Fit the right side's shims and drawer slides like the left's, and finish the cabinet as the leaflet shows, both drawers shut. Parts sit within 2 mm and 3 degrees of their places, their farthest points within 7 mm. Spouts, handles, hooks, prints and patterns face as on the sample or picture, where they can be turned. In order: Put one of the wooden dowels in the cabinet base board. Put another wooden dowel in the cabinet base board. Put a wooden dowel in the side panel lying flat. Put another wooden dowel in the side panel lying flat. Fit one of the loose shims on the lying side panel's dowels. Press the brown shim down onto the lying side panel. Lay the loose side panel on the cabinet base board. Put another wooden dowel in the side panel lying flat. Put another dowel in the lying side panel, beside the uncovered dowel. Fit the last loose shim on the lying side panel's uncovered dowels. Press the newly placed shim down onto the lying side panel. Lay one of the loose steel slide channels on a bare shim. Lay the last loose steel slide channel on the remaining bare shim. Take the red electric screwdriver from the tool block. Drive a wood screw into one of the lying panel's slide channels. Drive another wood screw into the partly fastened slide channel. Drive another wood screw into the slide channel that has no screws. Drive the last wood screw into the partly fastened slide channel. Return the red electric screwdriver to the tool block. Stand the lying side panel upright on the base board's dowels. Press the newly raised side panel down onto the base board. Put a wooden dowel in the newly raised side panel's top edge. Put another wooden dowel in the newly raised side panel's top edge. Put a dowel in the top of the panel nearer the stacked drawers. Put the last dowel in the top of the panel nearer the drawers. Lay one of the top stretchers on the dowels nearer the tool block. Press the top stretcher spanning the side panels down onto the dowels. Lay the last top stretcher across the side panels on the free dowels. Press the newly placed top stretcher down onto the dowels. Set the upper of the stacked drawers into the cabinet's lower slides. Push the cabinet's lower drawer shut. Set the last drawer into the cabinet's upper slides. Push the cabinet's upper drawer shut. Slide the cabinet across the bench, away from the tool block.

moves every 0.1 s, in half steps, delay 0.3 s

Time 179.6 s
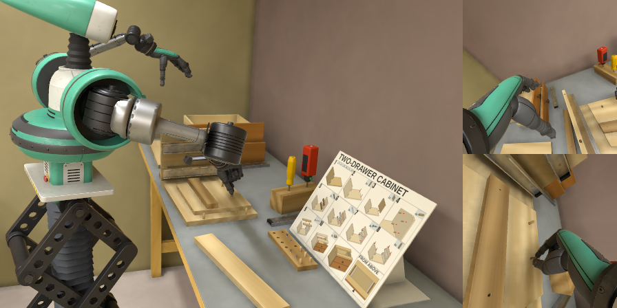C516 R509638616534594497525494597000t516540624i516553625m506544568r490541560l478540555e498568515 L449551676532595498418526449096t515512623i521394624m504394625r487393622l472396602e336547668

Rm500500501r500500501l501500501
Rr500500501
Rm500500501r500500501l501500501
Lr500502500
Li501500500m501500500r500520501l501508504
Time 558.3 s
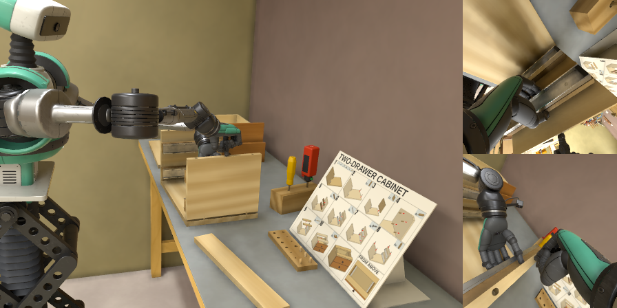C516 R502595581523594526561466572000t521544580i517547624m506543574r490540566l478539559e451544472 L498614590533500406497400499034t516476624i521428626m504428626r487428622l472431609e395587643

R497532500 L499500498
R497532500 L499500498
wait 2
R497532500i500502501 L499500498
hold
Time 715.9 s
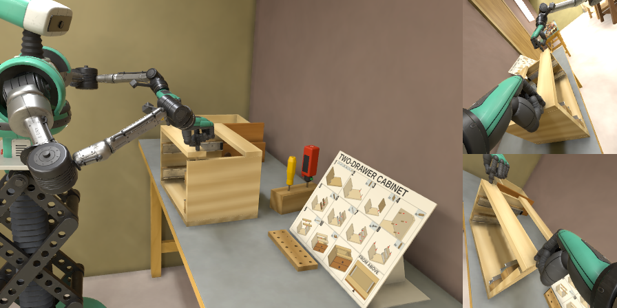C516 R478589575515595529545468583000t521544581i517550625m506544574r490540566l478539560e399583495 L445592663518594472449533580000t521456580i517452625m506457575r490460566l478461559e348564726

Ri500497499
Ri501497499
hold
Ri500499500
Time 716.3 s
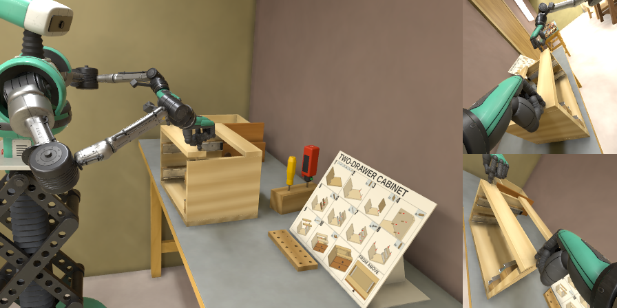C516 R478589575515595529545468583000t521544581i517551625m506544574r490540566l478539560e399583495 L445592664517594472449533580000t521456580i517452624m506457575r490460566l478461559e348564726

Re500482490
R498498501e499456476
R498498501500498500500e498440471
Re498438474
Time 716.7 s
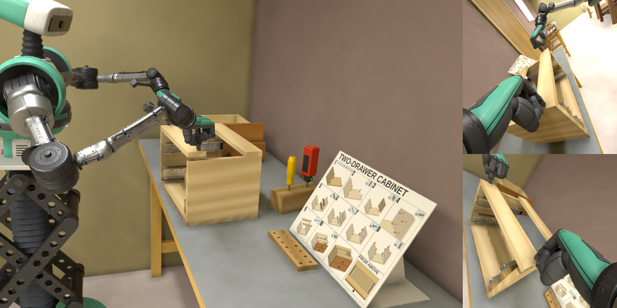C516 R478589575515595528545468583000t521544581i517548625m506544574r490540566l478539560e399582494 L445592663517594472449533580000t521456580i517452624m506457575r490460566l478461559e348564726

Re499442478
R498500501e501450484
R500500503e502456489
Re497464490
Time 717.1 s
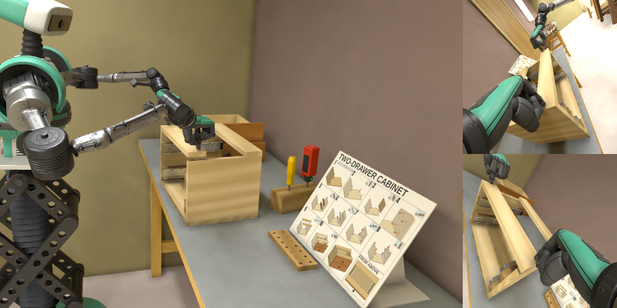C516 R478589575515595529544468584000t521544581i517548625m506544574r490540566l478539560e399569489 L445592663517594472449533580000t521456580i517452624m506457575r490460566l478461559e348564726

hold
hold
hold
hold
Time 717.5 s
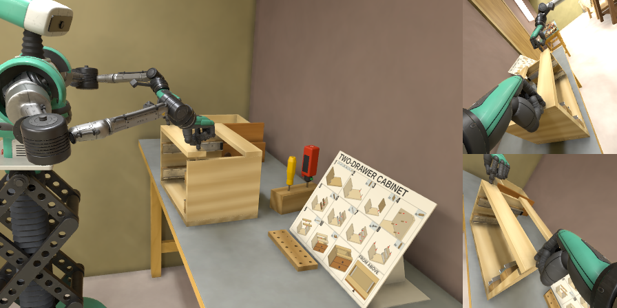C516 R478589575515595529545468583000t521544581i517548625m506544574r490540566l478539560e399562487 L445592663517594472449533580000t521456580i517453624m506457575r490460566l478461559e348564726

R506480501
R516464501503502498500
R547468500512506496500
R580488497519510496500e530530527
R600502497524514495500
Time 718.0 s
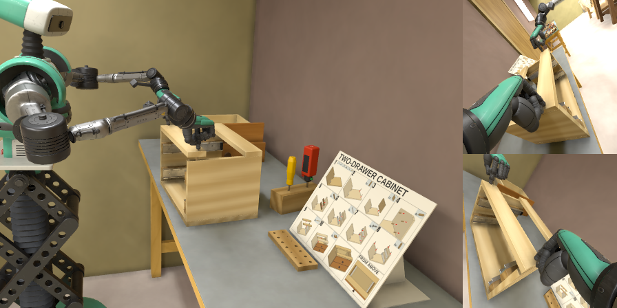C516 R479585575515594530545467583000t521544581i517548625m506544574r490540566l478539560e400563488 L445592663517594472449533580000t521456580i517453624m506457575r490460566l478461559e348564726

R606506498527516492500
R602518499528516491500
R590532497530516490500
R572554496529518488500
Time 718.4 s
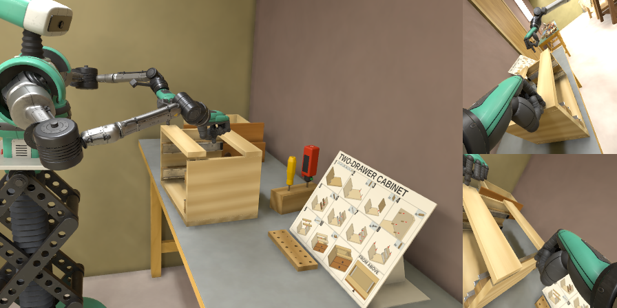C516 R495583575520589540549455574000t521544581i517548625m506544574r490540566l478539560e407571495 L445592663517594472449533580000t521456580i517453624m506457575r490460566l478461559e348564726

R552576496528518487500
R528596497528518487500
R508604497526516488500
R498594497520514490500e461578541
